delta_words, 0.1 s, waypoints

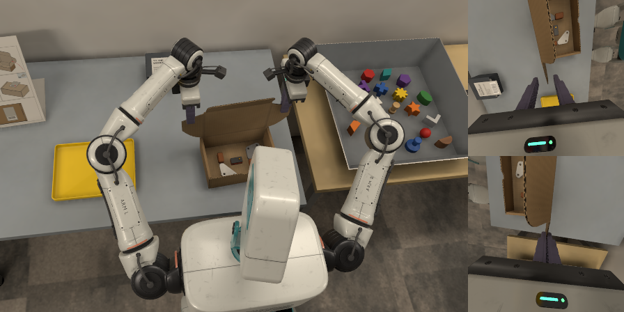R 243 1057 725, 0 100 0, -16 0 99, 2. L -54 1011 658, 0 100 1, 17 0 -99, 40. Base. Camera 1250, 7 89 46, 100 -8 0

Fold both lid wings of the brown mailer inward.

R right 0 tipaway 0 close 2 L down 34 ccw 3 close 14 B500500500
